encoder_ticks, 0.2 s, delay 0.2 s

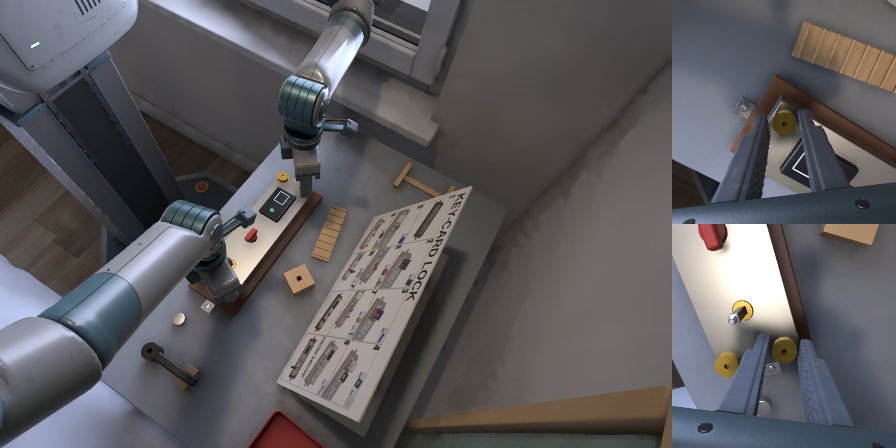R joints 84 27 -129 121 -120 59 -141, 421 -136 68, 0 0 -100, 91 -41 0, 30. L joints 44 36 -76 122 52 -96 119, 422 142 77, -1 0 -100, 65 -76 0, 30. Torso joints 775. Base. Camera 704 -259 852, -20 41 -89, 85 52 5
3007,2361,581,3430,686,2717,440,30,2553,2461,1187,3440,2640,953,3406,30,775,0,0,2048

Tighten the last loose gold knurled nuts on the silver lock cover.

2976,2381,624,3429,686,2753,626,17,2514,2452,1221,3429,2615,938,3555,17,776,0,0,2048
